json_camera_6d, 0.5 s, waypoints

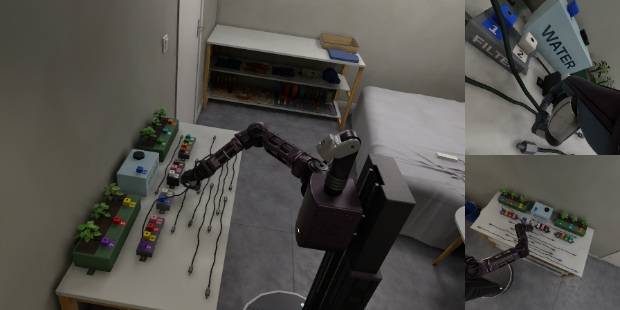R -198 149 1587, 0 66 75, -89 -34 30, 0, tips 15 30 90, 16 44 92, 5 38 53, -8 36 47, -18 35 42. Base. Camera 1075, 12 -82 -57
{"arm": {"position": [-0.198, 0.149, 1.587], "rotation": [-0.449, 0.675, -0.586, -0.894, -0.336, 0.297], "gripper": 0.000, "thumb": [0.015, 0.030, 0.090], "index": [0.016, 0.044, 0.092], "middle": [0.005, 0.038, 0.053], "ring": [-0.008, 0.036, 0.047], "little": [-0.018, 0.035, 0.042]}, "base": [0.000, 0.000, 0.000]}

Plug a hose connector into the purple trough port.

{"arm": {"position": [-0.198, 0.149, 1.587], "rotation": [-0.449, 0.674, -0.586, -0.894, -0.336, 0.297], "gripper": 0.017, "thumb": [0.008, 0.016, 0.102], "index": [0.014, 0.060, 0.098], "middle": [0.004, 0.038, 0.063], "ring": [-0.010, 0.035, 0.057], "little": [-0.018, 0.033, 0.051]}, "base": [0.000, 0.000, 0.000]}
